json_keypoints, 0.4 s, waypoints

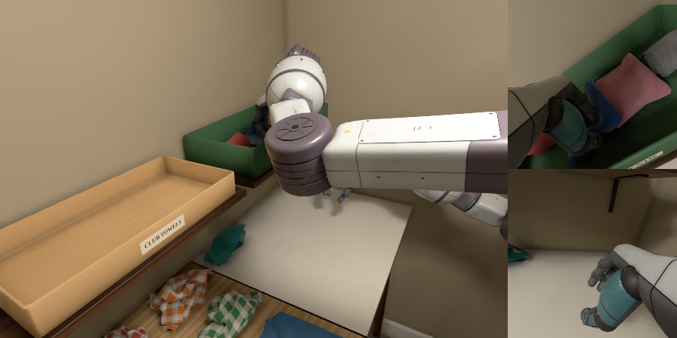R 649 -257 905, 18 39 -90, 96 -25 8, 44, tips 21 26 153, 30 90 155, 6 90 154. L 796 -76 1181, -3 1 -100, -100 -8 3, 21, tips 21 -37 153, 30 -79 155, 6 -78 154. Base. Camera 200 774 1518, 57 -71 -41, -79 -61 -5
{"right": {"points": [627.9, -304.8, 1012.8, 618.6, -249.3, 902.1, 680.1, -265.6, 907.2], "thumb": [21.1, 25.7, 152.7], "index": [30.2, 89.8, 154.6], "middle": [5.7, 90.1, 154.2]}, "left": {"points": [799.9, -76.6, 1300.4, 775.5, -77.6, 1181.2, 816.1, -74.2, 1179.8], "thumb": [21.4, -37.3, 153.4], "index": [29.9, -78.9, 154.7], "middle": [5.6, -78.0, 154.1]}, "base": [0.0, 0.0, 0.000]}

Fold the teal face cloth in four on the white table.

{"right": {"points": [627.9, -304.8, 1012.8, 618.5, -249.3, 902.1, 680.3, -265.6, 907.2], "thumb": [21.2, 25.5, 152.8], "index": [30.2, 89.9, 154.6], "middle": [5.7, 89.5, 154.1]}, "left": {"points": [800.0, -77.1, 1311.5, 773.7, -78.0, 1191.9, 822.2, -73.9, 1191.1], "thumb": [21.2, -33.1, 153.4], "index": [30.0, -82.5, 154.6], "middle": [5.6, -82.5, 154.2]}, "base": [0.1, 0.0, 0.000]}
